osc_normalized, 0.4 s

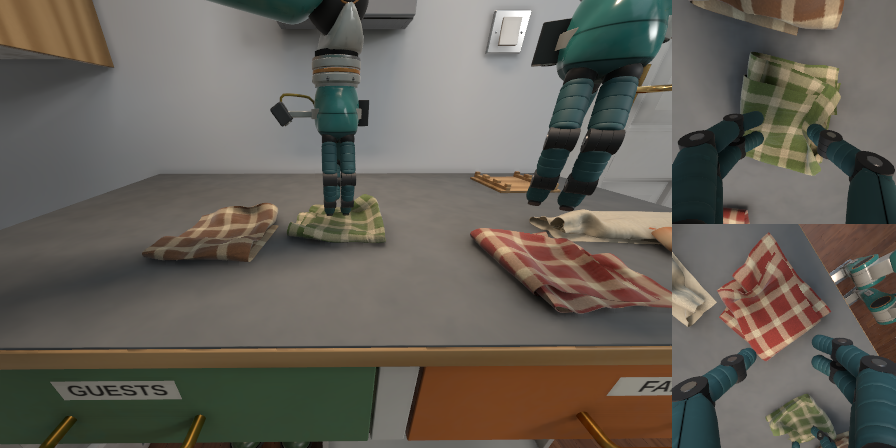R 428 -218 282, 1 0 -100, -81 58 -1, 56, tips 0 -37 145, 12 36 147, -12 36 147. L 538 0 227, 0 0 -100, 100 7 0, 44, tips 0 32 145, 12 -28 147, -12 -29 147. Base. Head 0 25. Camera 191 0 345, 91 0 -42, 0 -100 0

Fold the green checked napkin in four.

[0.000, 0.000, 0.000, 0.000, 0.000, 0.000, 0.11, 0.000, 0.000, 0.000, 0.000, 0.000, 0.000, 0.000, 0.000, 0.000, -0.001, 0.001, -0.077, 0.000, -0.001, -0.042, 0.33, 0.000, 0.000, 0.000, 0.000, -0.010, 0.000, 0.000, -0.011, 0.000, 0.000, 0.000, 0.000, 0.000, 0.000]
